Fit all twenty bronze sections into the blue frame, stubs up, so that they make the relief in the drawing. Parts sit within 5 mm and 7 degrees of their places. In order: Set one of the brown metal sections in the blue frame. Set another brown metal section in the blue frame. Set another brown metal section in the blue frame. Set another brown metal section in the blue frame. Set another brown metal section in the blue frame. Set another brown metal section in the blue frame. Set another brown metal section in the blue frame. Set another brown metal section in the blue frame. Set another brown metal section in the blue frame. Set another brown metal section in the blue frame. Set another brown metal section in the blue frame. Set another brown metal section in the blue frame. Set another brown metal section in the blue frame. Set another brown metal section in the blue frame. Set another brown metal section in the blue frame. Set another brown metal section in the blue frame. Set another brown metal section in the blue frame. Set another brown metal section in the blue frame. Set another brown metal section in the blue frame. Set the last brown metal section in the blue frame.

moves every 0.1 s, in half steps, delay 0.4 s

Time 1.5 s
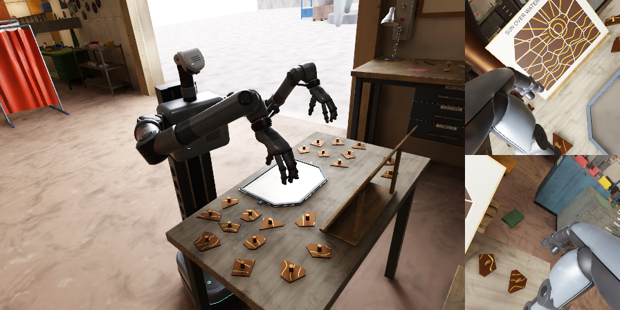C528 R528618445500600500552500414096t517487622i529606624m506607625r482607621e430597461 L592628572500600501448500585096t517513622i529394623m506393625r482393621e538640644

hold
R500496500 L500496500
R500486500e500486500 L500486500e500486500
R500472500e500472500 L500472500e498472500
R498460500e500460500 L498460500e498460500
R498450502e500454500 L498450500e502454500
R498444500e502450502 L498444502e506450498
R500452500e500454502 L500452500e504456500
R500462500e500460500 L500462500e500462500
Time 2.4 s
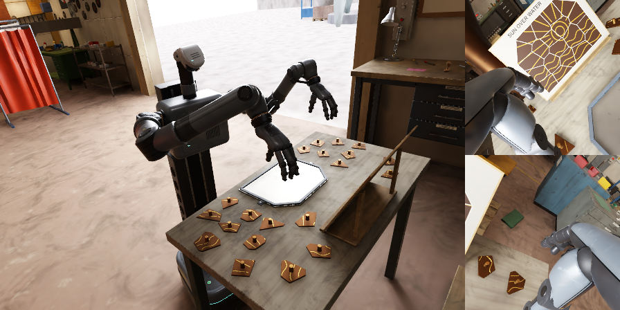C528 R528612445500600500552500414096t517487622i529606624m506607625r482607621e430591461 L592622572500600501448500585096t517513622i529394623m506393625r482393621e539634644

R500464500e500464500 L500464500e498464500
R500460500e500460500 L500460500e500460500
R500460500e500460500 L500460500e500460500
R500460500e500460500 L500460500e500460500
R500460500e500460500 L500460500e500460500
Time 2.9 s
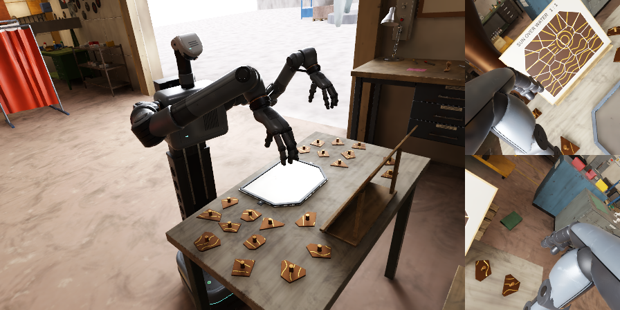C528 R528599445500600500552500414096t517487622i529606624m506607625r482607621e430579461 L592610572500600501448500585096t517513622i529394623m506393625r482393621e539622644

R500460500e500462500 L500460500e500460500
R498460500e500460500 L500460500e500460500
R498468500e498464498 L498466500e496464502
R500478500e498472498 L498478500e492472502
hold
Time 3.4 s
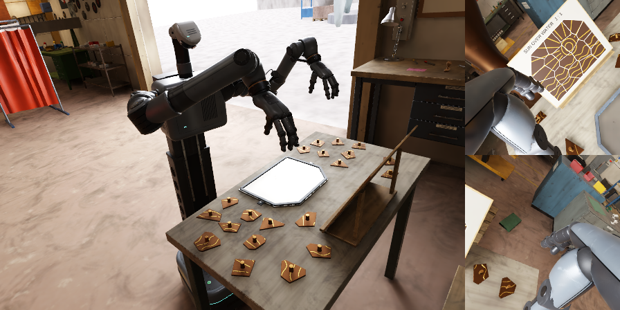C528 R528588445500600500552500414096t517487622i529606624m506607625r482607621e431568461 L592598572500600501448500585096t517513622i529394623m506393625r482393621e539611644

hold
hold
hold
hold
B500500501
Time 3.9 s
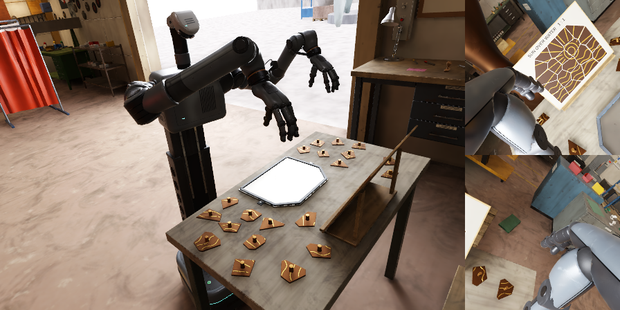C528 R528584445500600500552500414096t517487622i529606624m506607625r482607621e430562461 L592594572500600501448500585096t517513622i529394623m506393625r482393621e538605644

B499500506
B496500514
B493500525
L500500506 B491500535
R500496508 L500498508 B489500544
L500498506 B487499552
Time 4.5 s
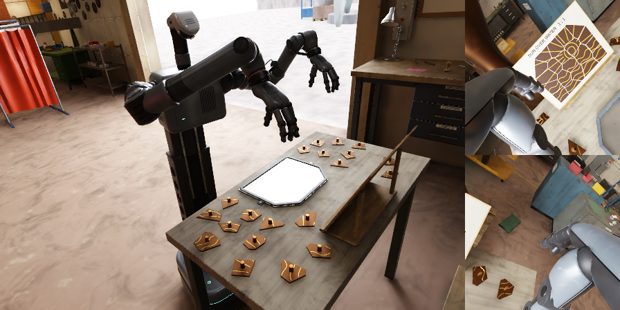C528 R529584446500600500553500415096t517487622i529606623m506607625r482607621e432562461 L592594573500600501447500585096t517513622i529394623m506393625r482393621e537605646

R500498504 B485499559
L498500502 B484499564
R500498502 B482499569
B480499575
B480498579
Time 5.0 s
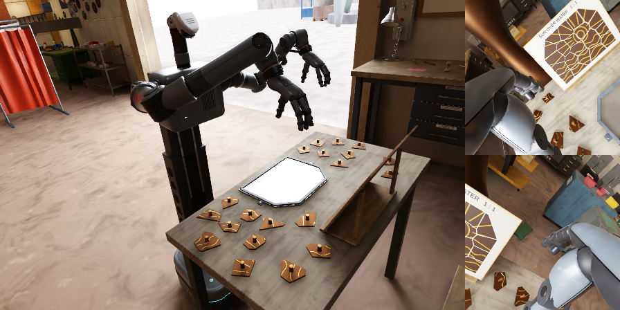C528 R545583466500600500565500424096t517487622i529606624m506607625r482607621e448562467 L587593602500600501434499575096t517513622i529394623m506393625r482393621e519605667

L496498504 B480498581
B479498580
B479498578
B480498577
B481498575
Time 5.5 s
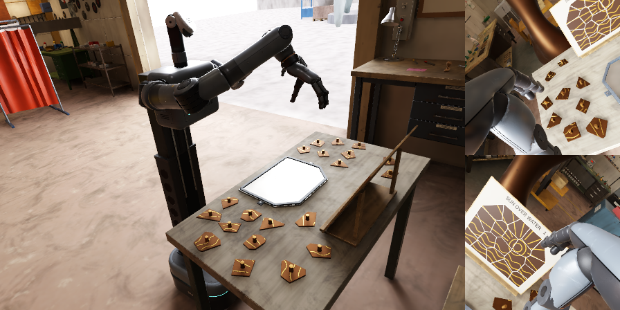C528 R565583508500600500584500445096t517487622i529606623m506607625r482607621e472562482 L568594650500600501416500554096t517513622i529394623m506393625r482393621e483605694

B481498572
B482499566
B484499560
B486499553
L504498496 B488499546
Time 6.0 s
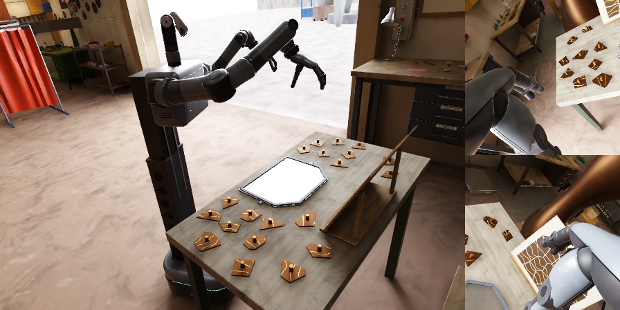C528 R573583556500600500596500472096t517487622i529606623m506607625r482607621e491562504 L533593693500600501404500527096t517513622i529394623m506393625r482393621e440606710

R502502494 L504500496 B491499537
L502500496 B493499528
L504500496 B495499520
R502500496 B498499510
B503499505
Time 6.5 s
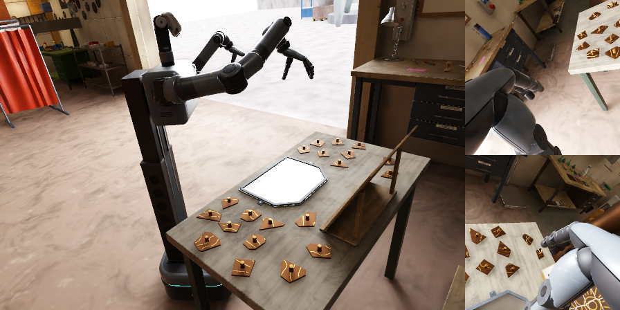C528 R568583591500600500600500493096t517487622i529606623m506607625r482607621e500562521 L502593716500600501400500506096t517513622i529394623m506393625r482393621e410605713

L504500496 B513499509
B526500520
R510506500 L510502500 B538501532
B548502541
R510506508 L508506508 B555502544
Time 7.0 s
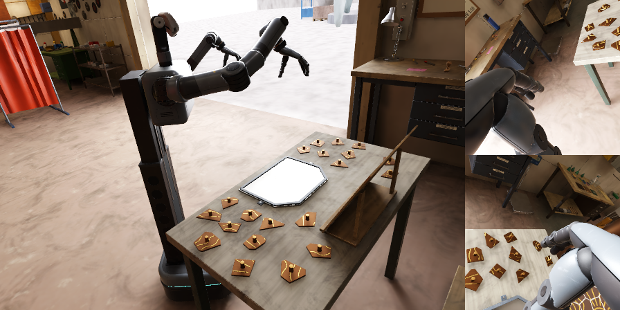C528 R567583598500600500600500498096t517487622i529606623m506607625r482607621e504562524 L495593720500600501400500501096t517513622i529394623m506393625r482393621e407605713

B560503547
B561503548
B560503546
B556503542
B550502537
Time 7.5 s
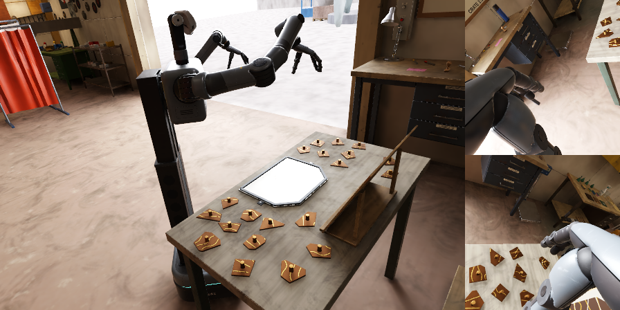C528 R591583618500600500600500510096t517487622i529606623m506607625r482607621e539562539 L504594730500600501401500489096t517513622i529394623m506393625r482393621e417605713

B540502529
L494498498 B529501521
B517501512
R490494492 L492496494 B505501500
B500501490
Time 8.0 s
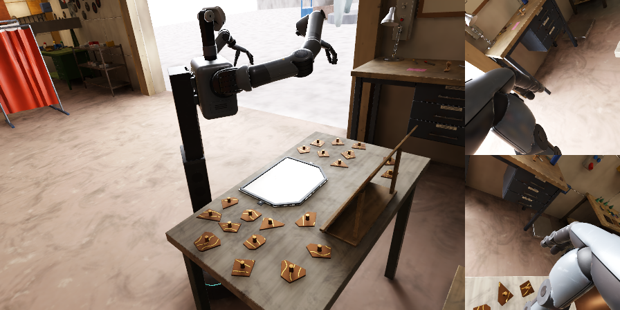C528 R616584648500600500597500525096t517487622i529606623m506607625r482607621e574562560 L513594745499600500403499474096t517513622i529394623m506393625r482393621e428605714

B500501481
B501501472
R508504498 L510500500 B502501464
B502501456
B503501448
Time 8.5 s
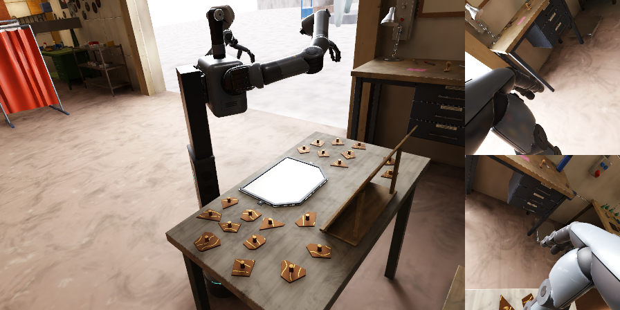C528 R620583652500600500596500527096t517487622i529606623m506607625r482607621e578562561 L515594747500600500404500472096t517513622i529394623m506393625r482393621e432605715

R498498496 B503501442
L496498496 B503501436
B503501430
R500500498 L502500498 B504501425
B505501421
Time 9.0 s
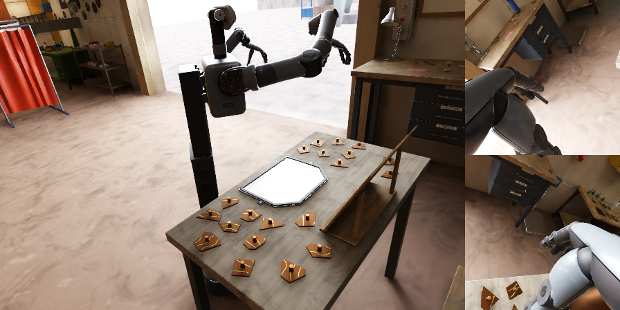C528 R628584627500600500599500511096t517487622i529606623m506607625r482607621e571562542 L539594739499600500401500488096t517513622i529394623m506393625r482393621e454605721

B505501418
B504501416
B504501417
B505501417
B505501419
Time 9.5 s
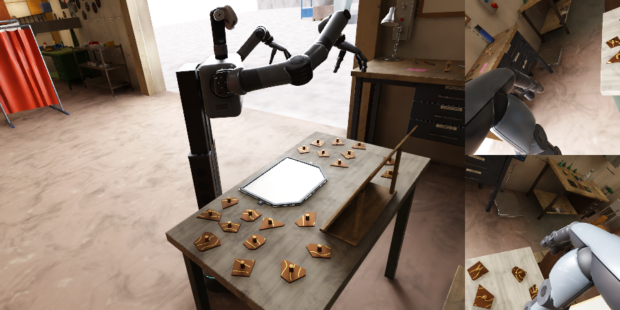C528 R630583584500600500599500484096t517487622i529606623m506607625r482607621e552562517 L575594715500600501401500515096t517513622i529394623m506393625r482393621e489605721

B504501422
B504501425
B504501431
B504501438
B504501444
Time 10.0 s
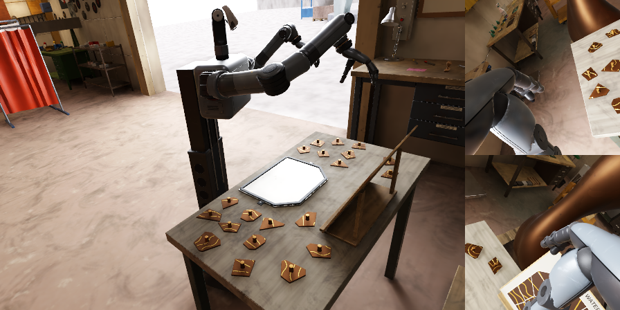C528 R619583537500600500589500455096t517487622i529606623m506607625r482607621e525562497 L606593678500600501410500544096t517513622i529394623m506393625r482393621e526605710

B504501450
R502500502 B503501458
R502500502 L500500502 B502501467
B502501478
R500498504 L498500506 B502501487
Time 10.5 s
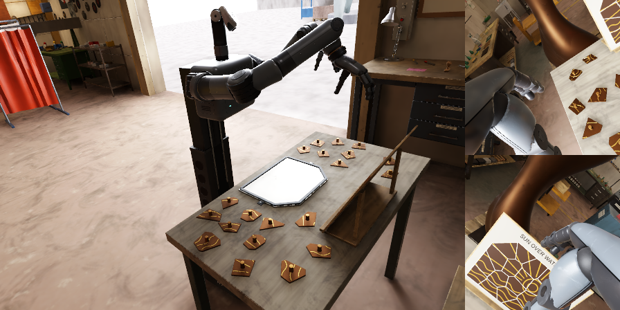C528 R601583503500600500576500435096t517487622i529606623m506607625r482607621e501562487 L622593644500600501423500564096t517513622i529394623m506393625r482393621e550605695

R502498506
R502500504
hold
hold
hold
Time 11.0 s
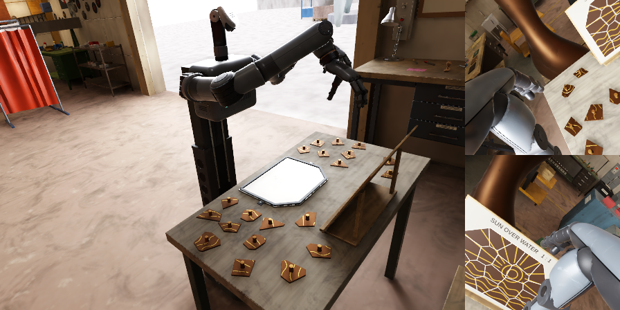C528 R592583491500600500570500428096t517487622i529606623m506607625r482607621e493562485 L626593630500600501430500571096t517513622i529394623m506393625r482393621e558605688

B500500500
hold
Lr501511501
Lr504542495
Lr505563468
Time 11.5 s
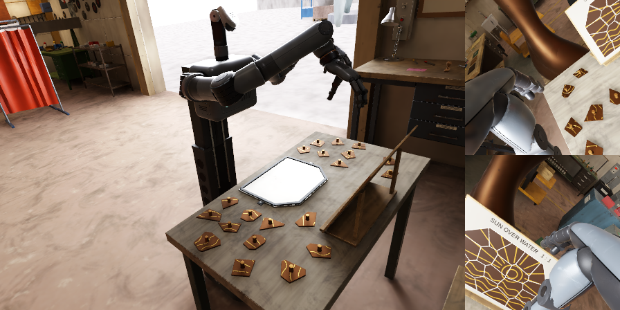C528 R592583492500600500570500428096t517487622i529606623m506607625r482607621e493562485 L626593630500600501430500571096t517513622i529394623m506393625r482393621e558605688

Lr504550450
Lr501523458
hold
Lr500501493
Lr500500495
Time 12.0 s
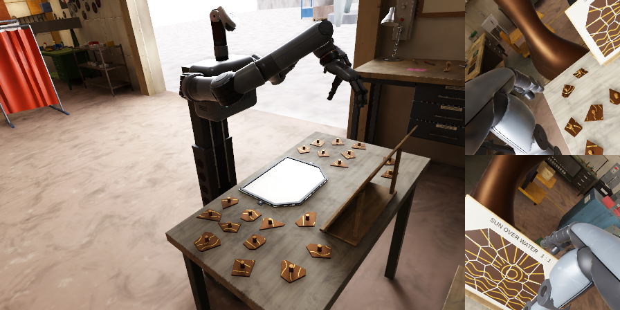C528 R592583492500600500570500428096t517487622i529606623m506607625r482607621e493562485 L626594630500600501430500571096t517513622i529394623m506393625r487450602e558605688

Lr500499496
Rr501490501
Rr504458495
Rr505437468
Rr503450449
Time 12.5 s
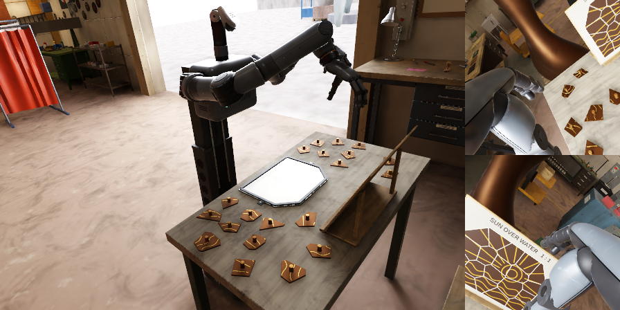C528 R592583492500600500570500428096t517487622i529606623m506607625r482607621e493562485 L626593630500600501430500571096t517513622i529394623m506393625r487461568e558605688

Rr501478455
hold
Rr500500492
Lm500501500
R498504498502500500500t500506502i499494501m500494500 L500500498502502500500t500494502i499506501m500506500
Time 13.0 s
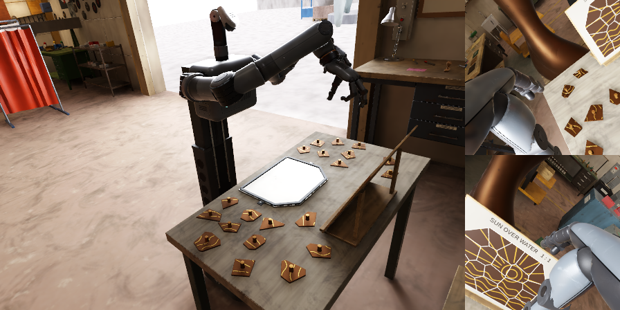C528 R592583492500600500570500428096t517487622i529606623m506607625r487541581e493562485 L626593630500600501430500571096t517513622i529394623m506393625r487460567e558605688

R496514496508500498500t500511502i499489501m500488500 L502502496504502500500t500489502i499511501m500512500
R486542486524498497500t500512501i499489501m500488500 L510512486512508502500t500488501i499511501m500512500
R473578473544496493500t500512500i499488500m500488500 L519524471522518505500t500488500i499512500m500512500
R455608461566500486500t500510500i499488500m500488500 L525540461534528503500t500490500i499512500m500512500
R439628454583506476500t500512500i499489500m500488500 L529554457544538501500t500488500i499511500m500512500
